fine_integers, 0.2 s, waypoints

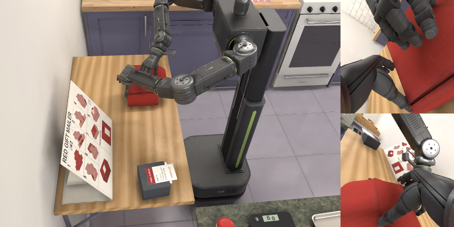R 454 42 117, 15 25 -96, 58 76 29, 81, tips 15 -14 102, 17 88 105, 3 89 105, -10 90 102, -23 87 86. L 577 51 64, 17 -1 -99, -4 100 -2, 81, tips 12 11 103, 17 -89 104, 3 -90 105, -11 -90 102, -24 -88 86. Base. Camera 564 1305 1200, -12 -68 -72, -99 12 5
45441,4193,11657,9698,28904,4494,8060,1549,-1404,10197,1728,8812,10455,346,8932,10510,-1049,9030,10241,-2318,8685,8631,57728,5110,6440,-559,29714,-237,8060,1180,1111,10296,1679,-8898,10421,326,-8977,10544,-1078,-8993,10221,-2382,-8765,8590,0,0,0

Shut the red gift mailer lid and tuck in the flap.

45670,4121,11395,9571,28750,4549,7541,787,-451,10398,1816,8890,10427,351,8870,10498,-1047,9028,10244,-2349,8774,8535,57647,5098,6408,-536,29712,-237,8060,1413,1113,10327,1787,-8914,10449,330,-8992,10542,-1071,-8938,10225,-2382,-8782,8607,2,-12,-1
